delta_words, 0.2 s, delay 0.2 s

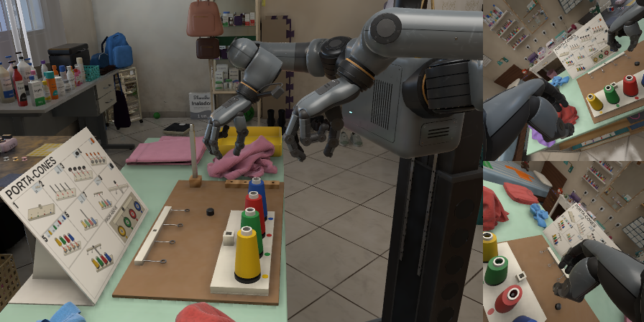R -45 380 1011, -2 100 -2, -94 -2 -35, 30, tips 17 24 123, 26 71 124, 6 70 124, -13 40 67. L 124 283 749, 0 100 0, 100 0 8, 34, tips 17 -21 124, 26 -72 124, 6 -73 125, -13 -40 66. Camera 623, -1 37 93, 100 3 0

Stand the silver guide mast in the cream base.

R left 25 up 8 away 61 cw 18 tipleft 1 close 1t500500500i500499501m500501501r500501499 L right 0 tipaway 0t500500500i500500500m500500500r500500500
